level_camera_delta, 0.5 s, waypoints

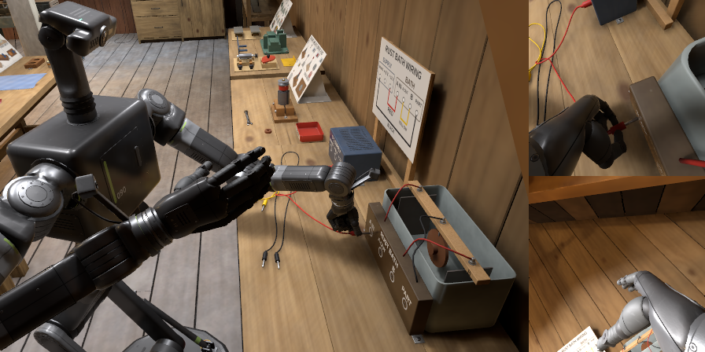R -60 317 528, 49 -9 87, 77 -43 -48, 96, tips 15 -12 123, 21 106 124, 4 106 125, -13 107 122, -28 104 102. L 243 795 881, 34 84 -42, 17 -49 -85, 2, tips 19 -34 106, 18 -57 108, 7 -45 62, -10 -43 55, -22 -42 50. Base. Camera 840, -2 55 84, 100 3 0

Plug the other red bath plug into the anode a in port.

R502500500500500500500 L499500500500500500498t502482491i504519487m500500500r500500500l501500501
